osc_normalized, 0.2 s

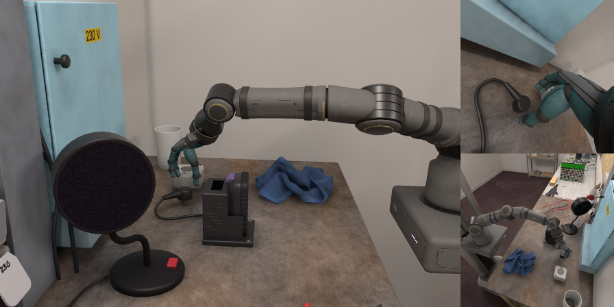R 686 44 70, 0 0 -100, 77 -64 0, 62, tips 12 1 104, 17 77 105, 3 75 105. Camera 506 999 447, 7 -95 -31, -100 -8 1

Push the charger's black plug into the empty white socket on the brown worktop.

[0.004, 0.009, -0.090, 0.009, 0.010, -0.009, -0.37, 0.000, 0.021, 0.006, 0.000, -0.014, 0.000, 0.000, -0.017, 0.000]
